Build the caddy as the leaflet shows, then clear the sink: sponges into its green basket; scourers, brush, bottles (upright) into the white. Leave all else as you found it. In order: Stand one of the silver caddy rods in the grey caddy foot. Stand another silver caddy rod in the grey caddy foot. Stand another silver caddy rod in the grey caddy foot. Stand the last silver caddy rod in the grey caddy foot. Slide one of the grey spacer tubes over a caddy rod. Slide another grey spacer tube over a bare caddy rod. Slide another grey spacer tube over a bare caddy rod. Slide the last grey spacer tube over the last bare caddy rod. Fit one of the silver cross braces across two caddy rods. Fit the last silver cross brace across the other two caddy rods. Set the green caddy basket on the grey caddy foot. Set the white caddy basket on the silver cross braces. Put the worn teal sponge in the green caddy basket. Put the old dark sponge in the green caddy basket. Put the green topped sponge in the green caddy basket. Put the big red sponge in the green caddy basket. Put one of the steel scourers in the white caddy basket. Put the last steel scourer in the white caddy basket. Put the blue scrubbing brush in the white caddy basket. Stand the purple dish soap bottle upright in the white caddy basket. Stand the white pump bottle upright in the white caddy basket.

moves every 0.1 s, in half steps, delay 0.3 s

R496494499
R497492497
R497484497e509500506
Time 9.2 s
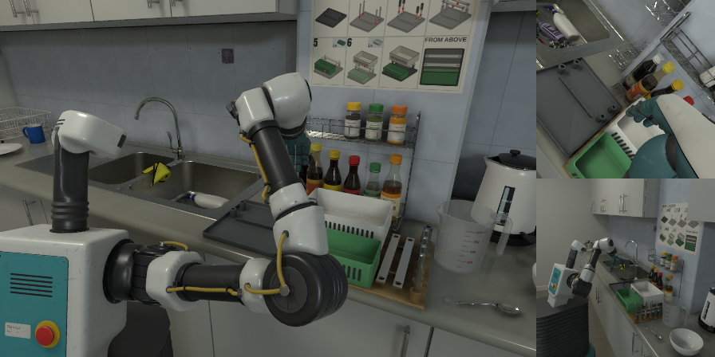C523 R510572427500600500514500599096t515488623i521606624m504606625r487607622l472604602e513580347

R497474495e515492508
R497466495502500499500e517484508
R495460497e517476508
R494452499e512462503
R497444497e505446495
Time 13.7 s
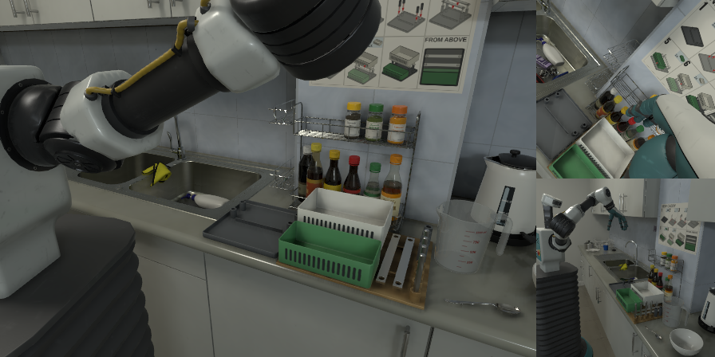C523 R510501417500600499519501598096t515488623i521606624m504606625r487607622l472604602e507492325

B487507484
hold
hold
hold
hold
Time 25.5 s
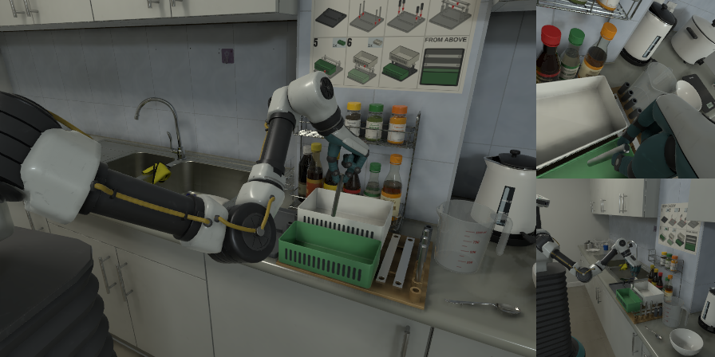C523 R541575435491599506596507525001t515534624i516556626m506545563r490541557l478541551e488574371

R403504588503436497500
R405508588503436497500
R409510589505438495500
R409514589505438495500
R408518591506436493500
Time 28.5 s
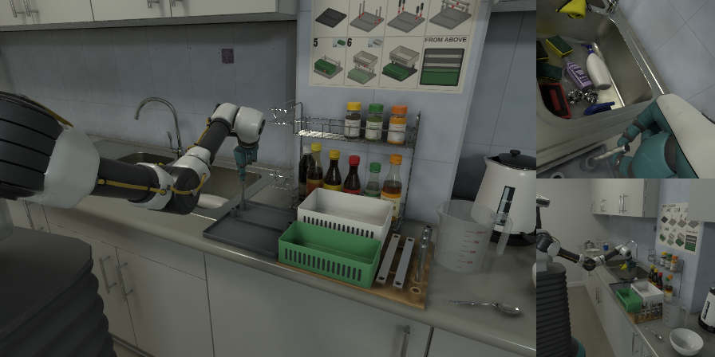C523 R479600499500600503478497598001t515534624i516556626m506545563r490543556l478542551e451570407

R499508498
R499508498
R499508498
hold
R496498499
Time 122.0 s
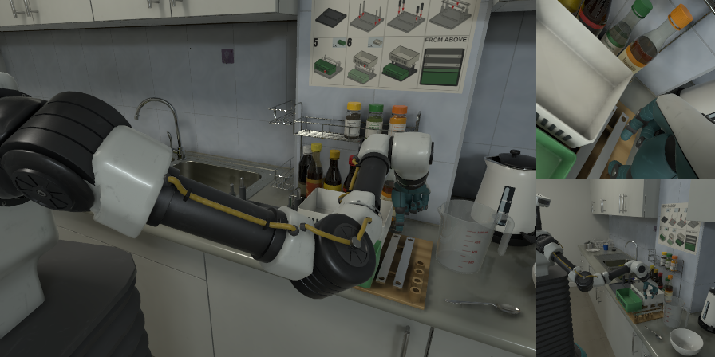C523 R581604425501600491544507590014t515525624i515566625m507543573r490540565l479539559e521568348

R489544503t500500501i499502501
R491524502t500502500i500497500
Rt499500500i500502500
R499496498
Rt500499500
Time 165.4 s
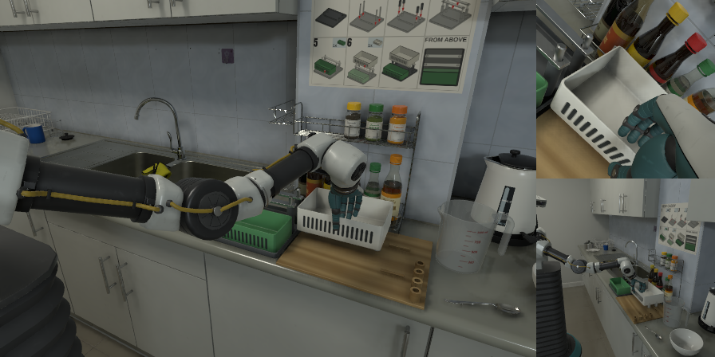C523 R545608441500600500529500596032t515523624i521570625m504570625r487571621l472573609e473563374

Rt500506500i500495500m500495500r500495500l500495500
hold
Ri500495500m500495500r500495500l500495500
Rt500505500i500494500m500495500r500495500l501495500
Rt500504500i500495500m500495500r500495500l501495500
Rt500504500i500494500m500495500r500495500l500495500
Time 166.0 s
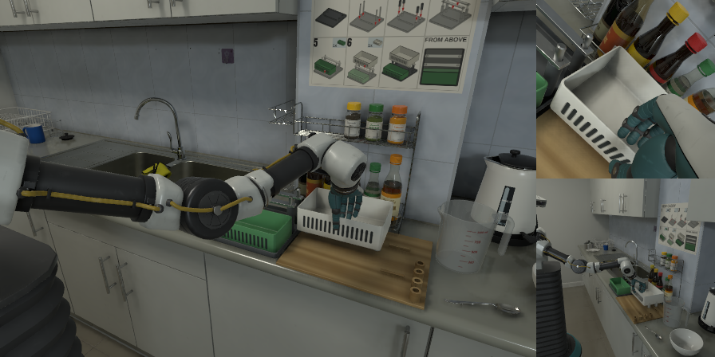C523 R545608441500600500529500596025t515527625i521567626m504566625r487567621l472569609e472562374

Rt500505500i500494500m500495500r500495500l500495500
Rt500505500i500494500m500495500r500495500l500496500
Rt500505500i500494500m500495500r500495500l500495500
Rt500505500i500494500m500495500r500495500l500495500
Rt500505500i500498500m500495500r500495500l500495500
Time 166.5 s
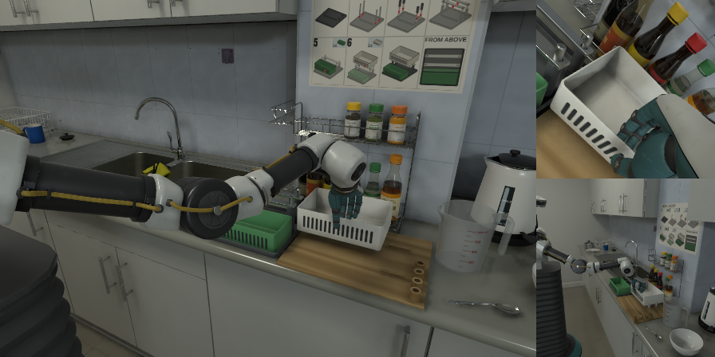C523 R545608441500600500529500596011t515533625i521559626m504559625r487560622l472562609e472562374

Rt500501500i500497499m500500499r500493500l500494500
Rt501515494i499490496m500498498l500494500
Rt503529485i498481491m500494496
R497496495502500499500t505538478i498476488m501491495
R497488487513500497500t505536479r501494497
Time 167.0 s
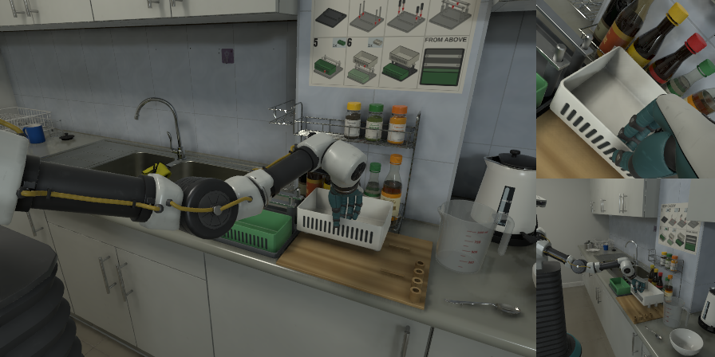C523 R545608441500600500529500596001t515538625i521555626m504553625r487552622l472554609e472562374

R496482474524500493500i495476488r502493496
R496476466531498489500t504535480m500491496r502492496
R494470464535498490500
R494468466533498491500t503533481i498473487r501496498
R494464472529498492500
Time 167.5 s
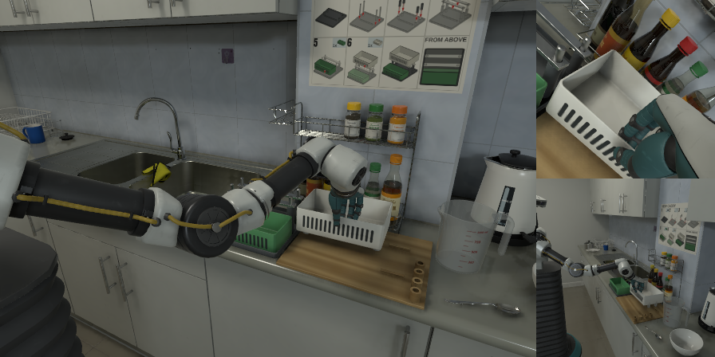C523 R545607439503600509529491595000t516542623i521554626m505552624r487549622l472550609e473569366

R495456485518498494500
R497446495
R496438501
R491430502502500500500
R478422507502498500500
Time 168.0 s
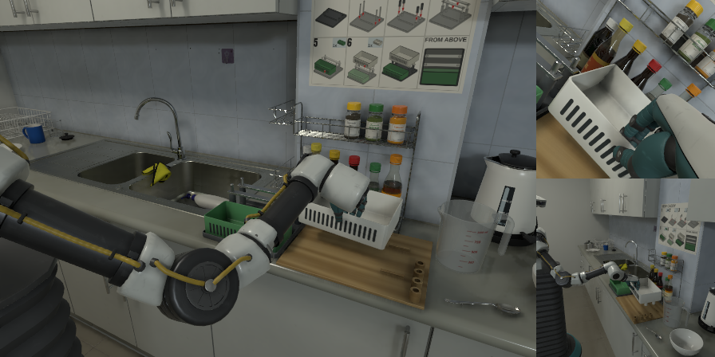C523 R544599432510594533525465590000t517542623i521555627m505551624r488548621l472550609e475576343

R460422513
R443432523502496499500
R429444530502494499500t502533481i498473486m500491495
R424454535
R421462537500498500500
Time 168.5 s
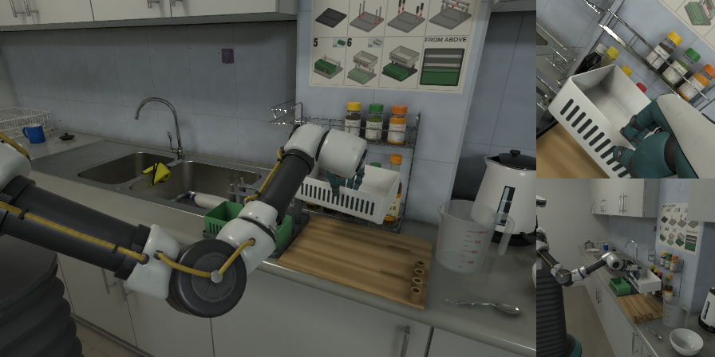C523 R540581434509593534525464590000t517542623i521555627m505551624r488548621l472550609e478573343

R418468540
R418472542
R419480544500502498500t501533482
R421488547
R420496549502502500500
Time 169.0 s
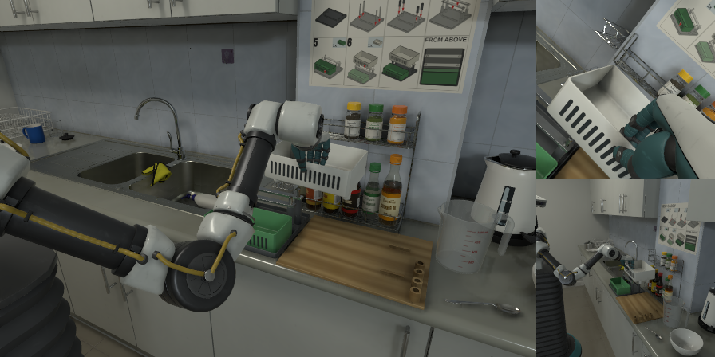C523 R521571444509593535522464591000t517542623i521555626m504551624r488548621l472550609e472578351

R420502549502504500500
R421512545
R426520542
R446528528500500500500
R470528515
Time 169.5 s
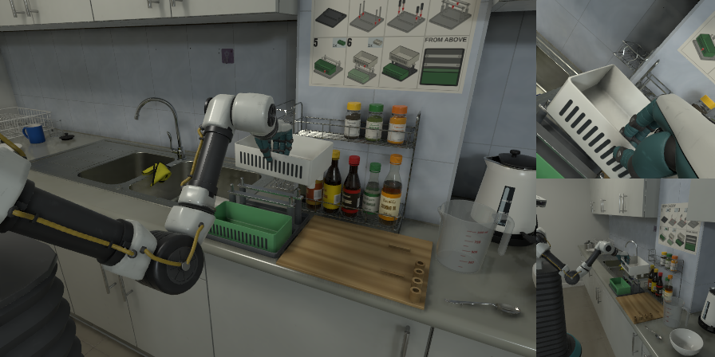C523 R500569456509593535524464590000t517542623i521555626m504551624r488548621l472550609e455585370

R486518505
hold
hold
Rt500533482
R496494501
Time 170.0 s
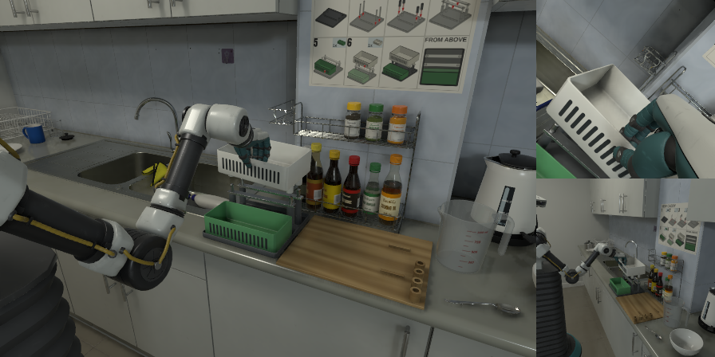C523 R488576463509593534525464590000t517542623i521554626m504551624r488548621l472550609e441590376

R498498501497496497500
R497502503493492496500
R499504504493492496500
R499506504493494496500
R498506501
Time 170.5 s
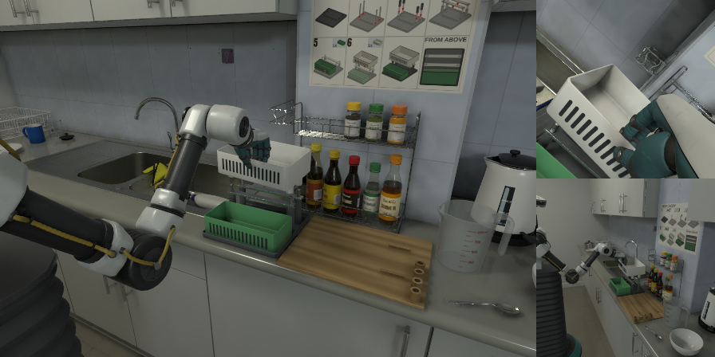C523 R488577464509594533524465591000t516542623i521554626m504551624r488548621l472550609e441589377

R496506499
R497506497
R496506499
R496506499t499532482m501490494
R496506499
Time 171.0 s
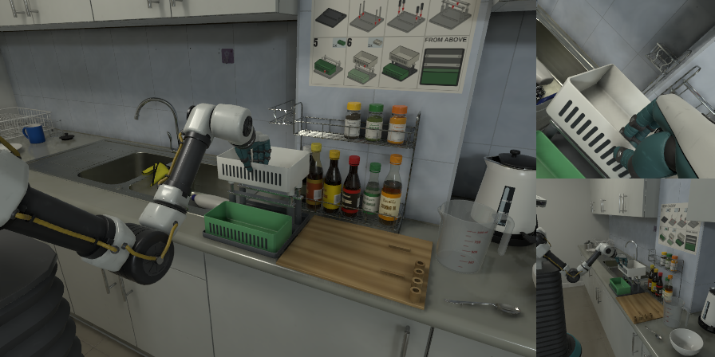C523 R489580464510595529519470593000t516542623i521554626m504551624r488548621l472550609e441588378

R498502500
hold
hold
hold
R497504497500500500500
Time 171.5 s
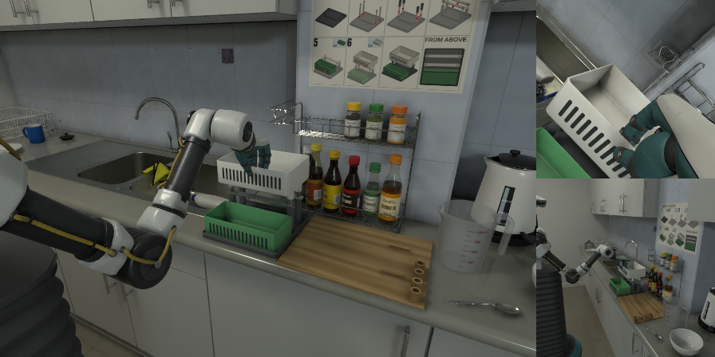C523 R489582464510595529519470593000t516541623i521554626m507551624r488548621l472550609e441589377

R497512497
R497516497
R499512498
hold
hold
hold
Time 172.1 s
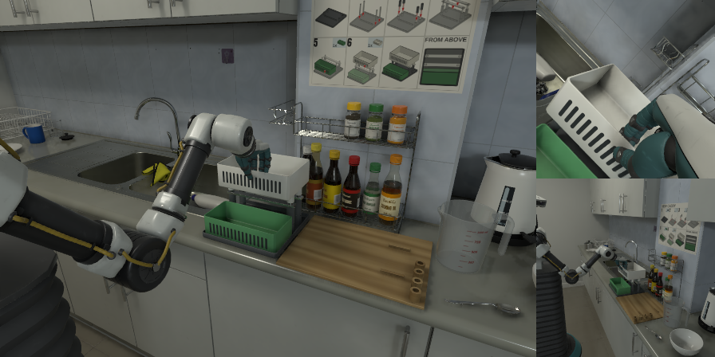C523 R489585464510595528519470594000t516541623i521554626m507551624r488548621l472550609e440590376

R496496499500500500500t499517493i499486494m498495497r500498499
Rt500499500i500499500m500499500r500499500
Rt500498500i500502500m501502500r500502500l500502500
Rt500496500i499504500m501504500r500505500l500505500
Rt499490500i500511499m501512501r500516500l500512500
Rt498482500i500517499m499518501r500517500l500519500
Rt498486500i500513499m499511500r500512500l500513500
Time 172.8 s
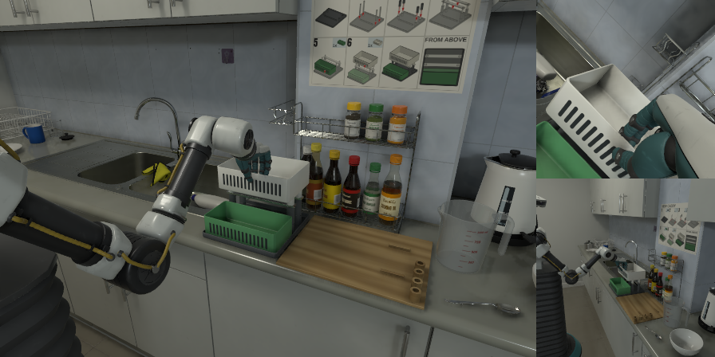C523 R489587464509596528519471594000t517539624i521556627m507552625r488548621l472550609e440591376

Rt499493501i500506500m498507500r500510500l500509500
Rm498502500l500506500
Ri500499500m498502500
R496484499
R496464499
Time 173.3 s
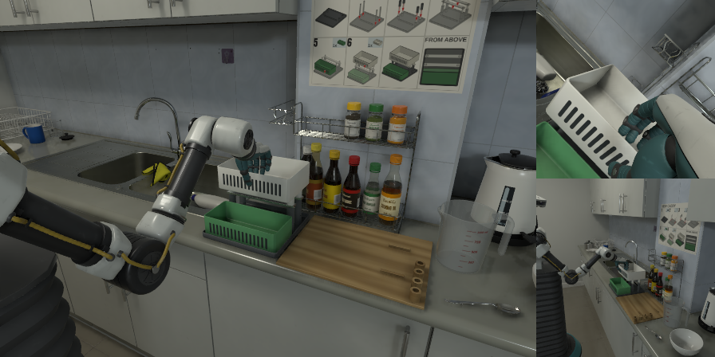C523 R489586464509595528519470594032t515523624i521572625m506569625r488567621l472568609e440591376

R496446493496498499500
R490438481491498496500
R488448472485496492500
R488468466483494492500
R492486471487496495500
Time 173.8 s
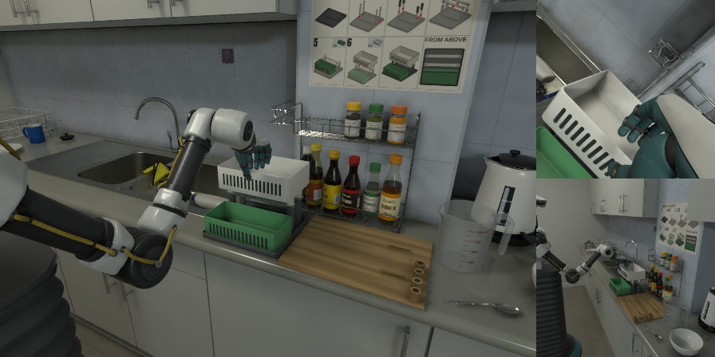C523 R489581463509596527519471594032t515523625i521571625m504571625r488571621l472573609e442589378

R495494486
hold
hold
hold
hold
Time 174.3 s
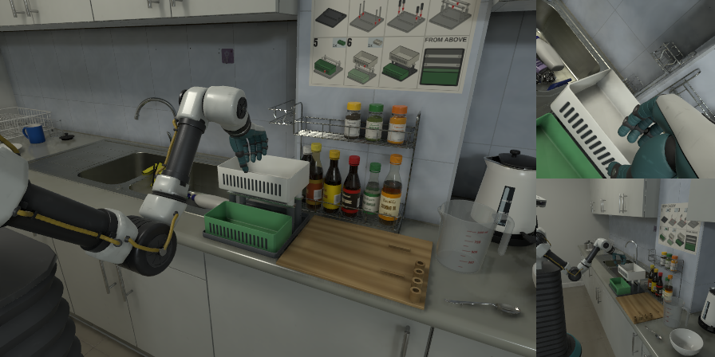C523 R487574457514598517515481597032t515523625i521571625m504571625r488571621l472573609e442586381

hold
B502504500
B505511500
B509519500
B513526500
B517533499
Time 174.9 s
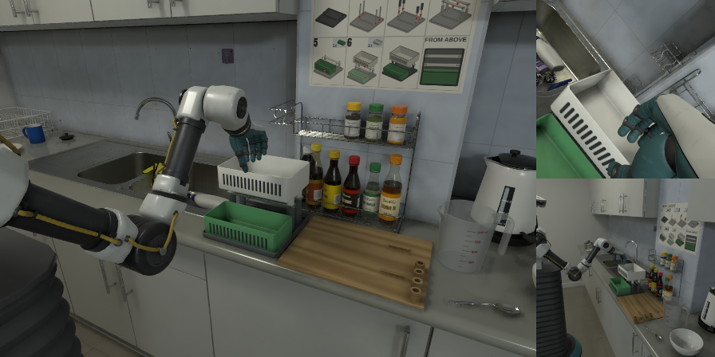C523 R487574457513598518515481597032t515523625i521571625m504571625r488571621l472573609e442585382

R498498501 B521540499
B523545499
B525551500
B527555500
B530559499
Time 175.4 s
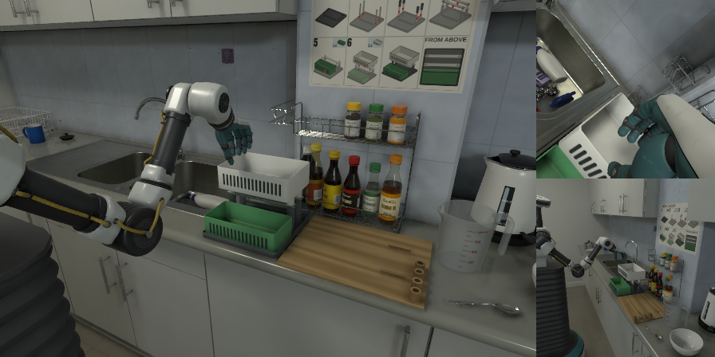C523 R475573473513598517515481597032t515523625i521571625m504571625r488571621l472573609e431585396

B531561499
B531562499
B532563499
B532563499
B531561499
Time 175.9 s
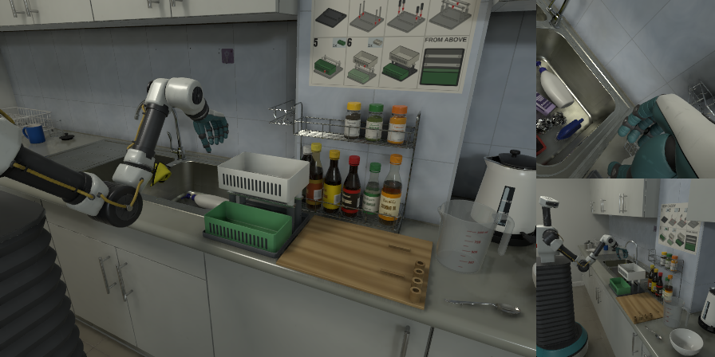C523 R454574501514598517515481597032t515523625i521571625m504571625r488571621l472573609e412585423

B529558499
B528556499
B526551500
B523545500
B520540499
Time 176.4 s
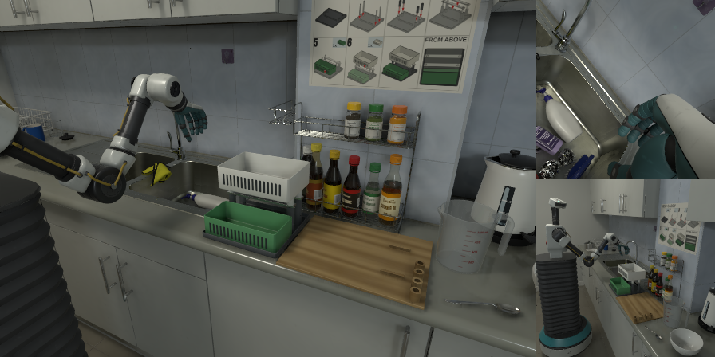C523 R433574530514598517516481597032t515523625i521571625m504571625r488571621l472573609e390586452

B517534499
B513527500
B510519500
B506512500
hold
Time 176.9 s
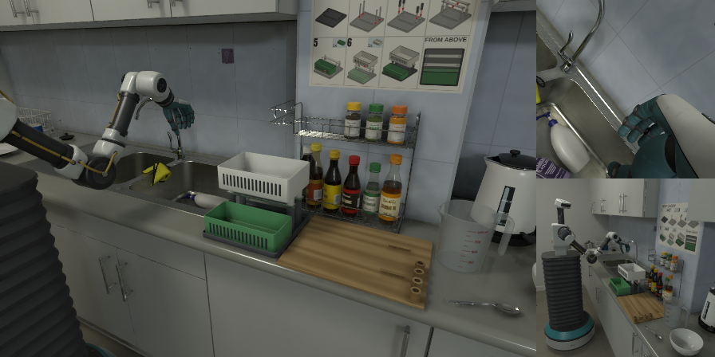C523 R419574551514598517516481597032t515523625i521571625m504571625r488571621l472573609e375586474

hold
B500500500
R498504500
R495518505e500520502
R493536504e501540502
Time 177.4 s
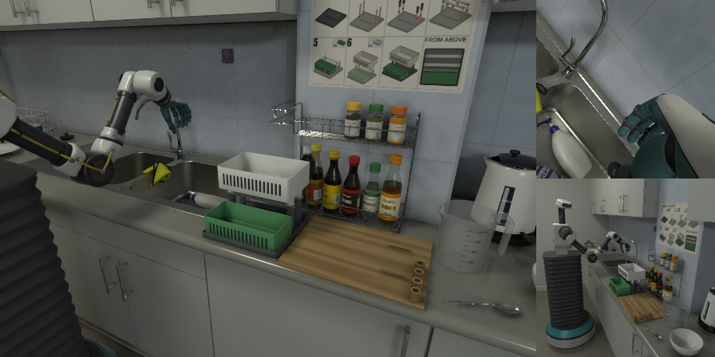C523 R416574554514598517516481597032t515523625i521571625m504571625r488571621l472573609e371586479

R496552499e504554499
R500546498500500500500e506550499
R499542498e506548501
R497538497e505546503
R496530499e507542506
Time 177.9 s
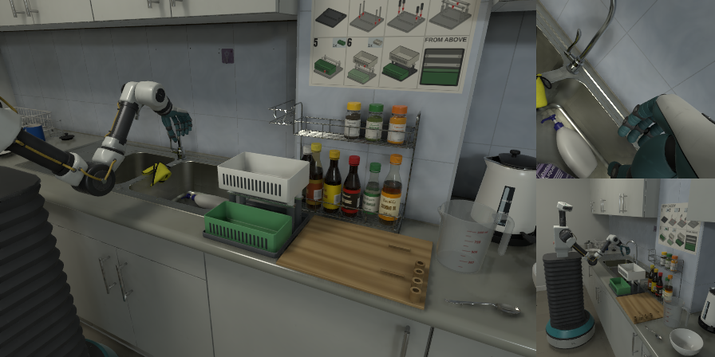C523 R416583555514598517516481597032t515523625i521571625m504571625r488571621l472573609e371593479

Re510530511
hold
hold
hold
hold
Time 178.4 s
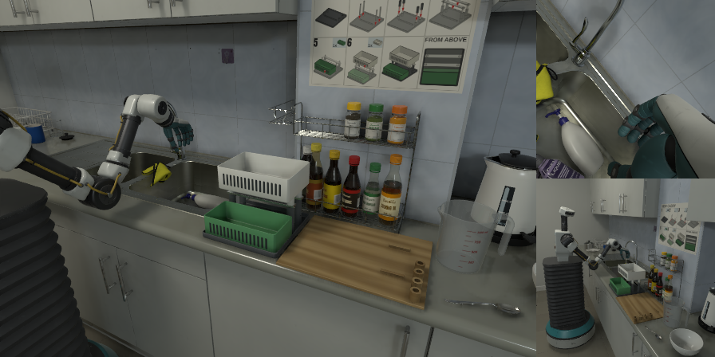C523 R416591555514598517516481597032t515523625i521571625m504571625r488571621l472573609e372605481

hold
Rt500499500i500502501
Rt500492501i500510502m500506501r500494498l501499500
Rt500479501i501519502m500517502r501481487l503486496
Rt500470499i502528499m501528501r502470467l507469480
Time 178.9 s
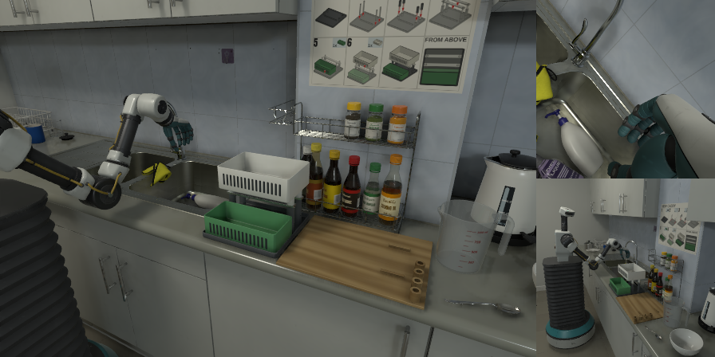C523 R416591554514598517516481597032t515523625i521571625m504571625r488571621l472573609e372605481

Rt500473497i502525497m502529499r502475453l506469462
Rt500483497r501489460l505482458
Rr501499479l501495474
Rr500502495
Rr500500498
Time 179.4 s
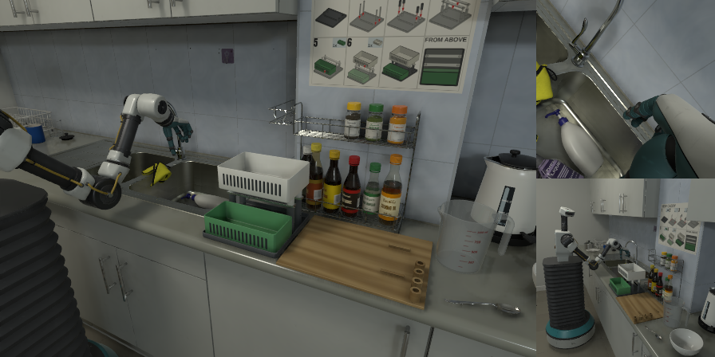C523 R416591554514598517516481597095t515492624i523603625m506601626r490539580l479540581e372605481

R497510497498496500500t500511501i500488500m500488500r500500498l500501496
R497532495496486501500r500500498
R498560493489474503500t500514501i500489500m500488500
R496584491484464506500t500505501i500501500m500498500
R493600488479458509500t501519501i500493501m500491500r500500498l500500498
